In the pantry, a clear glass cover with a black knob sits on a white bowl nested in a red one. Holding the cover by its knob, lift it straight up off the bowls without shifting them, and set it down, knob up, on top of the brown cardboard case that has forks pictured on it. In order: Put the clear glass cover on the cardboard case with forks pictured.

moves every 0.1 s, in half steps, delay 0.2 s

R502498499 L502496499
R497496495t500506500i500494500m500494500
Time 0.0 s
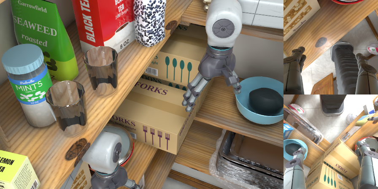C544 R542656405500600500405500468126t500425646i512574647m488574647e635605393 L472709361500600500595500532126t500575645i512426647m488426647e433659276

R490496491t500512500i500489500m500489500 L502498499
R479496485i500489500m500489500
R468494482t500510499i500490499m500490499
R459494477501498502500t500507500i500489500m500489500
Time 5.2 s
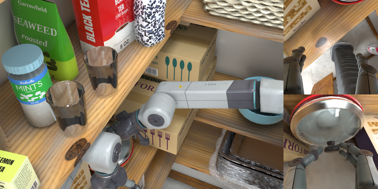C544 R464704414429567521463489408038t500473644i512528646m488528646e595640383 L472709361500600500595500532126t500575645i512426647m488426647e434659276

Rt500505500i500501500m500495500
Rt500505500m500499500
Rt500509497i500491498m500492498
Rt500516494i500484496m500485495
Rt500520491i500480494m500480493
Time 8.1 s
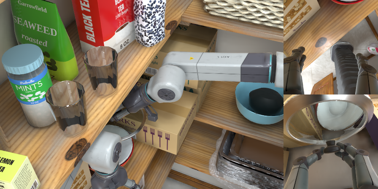C544 R473684427431566530452490413024t500479645i512523646m488517646e604628389 L472709361500600500595500532126t500575645i512426647m488426647e434658276

R532500579500520500500t500505498
R530508574500520500500i500493498m500500499
R525510562500516500500
R520512550500512500500t500507498i500492498m500499500
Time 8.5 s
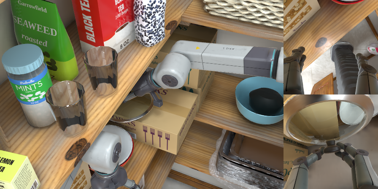C544 R480685445437567540439489422025t500479645i512523647m488518646e604628389 L472709361500600500595500532126t500575645i512426647m488426647e433659276

R515512534502510501500t500508498i500490498m500498500
R512514522t500510497i500489497m500496500
R509514511500504500500t500509497
R506508502t500508498i500490497m500498500
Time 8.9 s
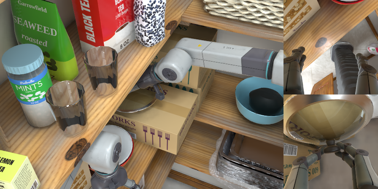C544 R484689457441567546431489428025t500479645i512523647m488518646e601630388 L472709361500600500595500532126t500575645i512426647m488426647e433659276

R504504499t500507498i500491497m500499500
Rt500506498i500492497m500501500
Rt500505498i500493498m500502500
Rt500504499
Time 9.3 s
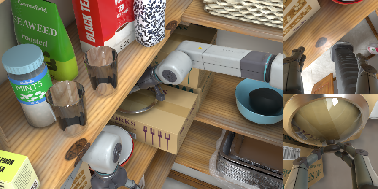C544 R485692459442567547430489430024t500478645i512522647m488517646e599632387 L472709361500600500595500532126t500575645i512426647m488426647e433659276

hold
R503500497i500495499m500498499
Rt500502500i500498500m500499500
Rt500500499i500501500m500501500
Rt500499500i500502500
Rt500498500i500502500m500503500
R504498499t500497500i500503500m500503500
Rt500494500i500506500m500508500
Rt500492500i500510500m500511500
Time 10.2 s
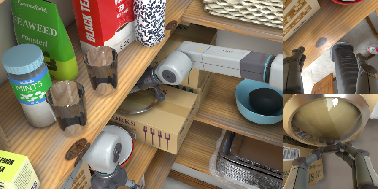C544 R485692459442567547430489429028t500476645i512524646m488519646e599632387 L472709361500600500595500532126t500575645i512426647m488426647e433659276

Ri500511500
R503496497i500504500
Ri500499500
hold
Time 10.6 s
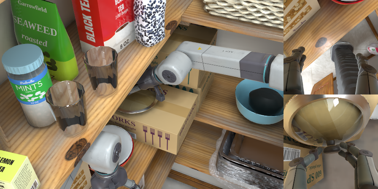C544 R485692460442567547430489430045t500469646i512532647m488529646e599632387 L472709361500600500595500532126t500575645i512426647m488426647e433659276

R503492497t500496500i500501500m500504500
R504480493501500502500t500491500i500508500m500509500
R504466487503500503500t500486500i500513500m500514500
R497458468505496506500t500488500i500512500m500512500
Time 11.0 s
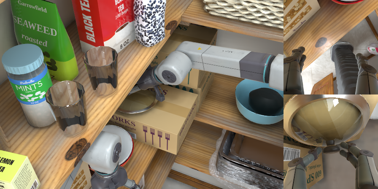C544 R485692459442567547430489430048t500467646i512532647m488531646e599632387 L472709361500600500595500532126t500575645i512426647m488426647e433659276

R489460448506494508500
R479476431506492508500
R471494416505490506500
R467508408505488506500
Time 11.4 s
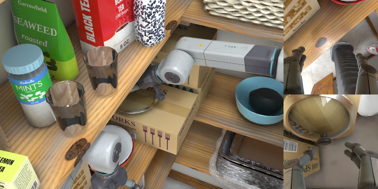C544 R483684453438562548432489428074t500454646i512545647m488544646e604627390 L472709361500600500595500532126t500575645i512426647m488426647e433659276

R470514415505488506500e490504497
R476516434501492504500
R485510454501494502500
R495504475
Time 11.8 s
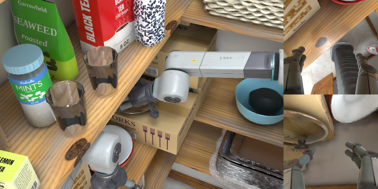C544 R476686435432558545439489422076t500453646i512546647m488545646e605627390 L472709361500600500595500532126t500575645i512426647m488426647e433659276

hold
hold
hold
hold
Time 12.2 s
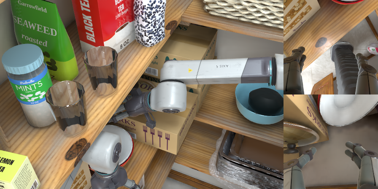C544 R473687429430557544441489420076t500453646i512546647m488545646e604628389 L472709361500600500595500532126t500575645i512426647m488426647e434659276

hold
hold
hold
hold
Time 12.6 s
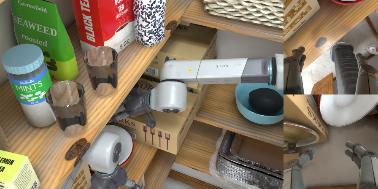C544 R473687429430557543441489420076t500453646i512546647m488545646e604628389 L472709361500600500595500532126t500575645i512426647m488426647e434659276

hold
hold
hold
hold
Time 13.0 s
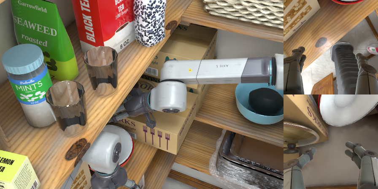C544 R473687429430557543441489420076t500453646i512546647m488545646e604628389 L472709361500600500595500532126t500575645i512426647m488426647e434659276

done
